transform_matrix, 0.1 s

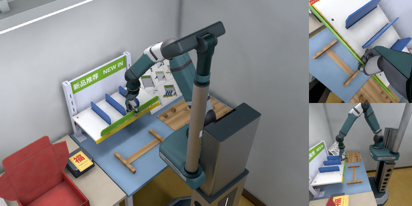R 435 98 219, -62 -12 -78, 77 15 -63, 0, tips 19 59 115, 23 61 91, 5 63 95. Base. Camera -626 809 1466, 58 -45 -68, -62 -79 0
matrix: -0.188 0.765 -0.616 0.435 0.982 0.145 -0.119 0.098 -0.001 -0.627 -0.779 0.219; gripper: 0.000; thumb: 0.019 0.059 0.115; index: 0.023 0.061 0.091; middle: 0.005 0.063 0.095
base: 0.000 0.000 0.000

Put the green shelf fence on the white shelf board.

matrix: -0.184 0.768 -0.613 0.457 0.983 0.145 -0.114 0.101 0.001 -0.623 -0.782 0.215; thumb: 0.020 0.065 0.110; index: 0.023 0.060 0.092; middle: 0.005 0.062 0.096
